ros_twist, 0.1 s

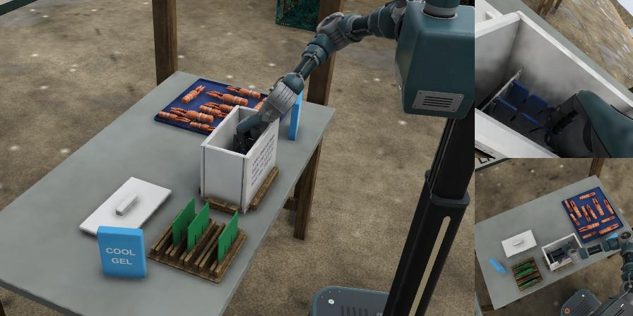R 478 -160 131, -7 5 -100, 95 -29 -9, 0, tips 15 39 124, 24 52 125, 6 53 125, -10 42 56, -22 42 51. Base. Camera 374 1191 1063, 8 -81 -58, -99 -13 4

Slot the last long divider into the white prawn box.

twist: {linear: {x: 0.001, y: 0.000, z: -0.006}, angular: {x: 0.00, y: 0.00, z: 0.00}}
gripper: {position: 0.000}
thumb: {thumb_x: 0.000, thumb_y: 0.000, thumb_z: 0.000}
index: {index_x: 0.000, index_y: 0.000, index_z: 0.000}
middle: {middle_x: 0.000, middle_y: 0.000, middle_z: 0.000}
ring: {ring_x: 0.000, ring_y: 0.000, ring_z: 0.000}
little: {little_x: 0.000, little_y: 0.000, little_z: 0.000}
cmd_vel: {linear: {x: 0.000, y: 0.000}, angular: {z: 0.00}}
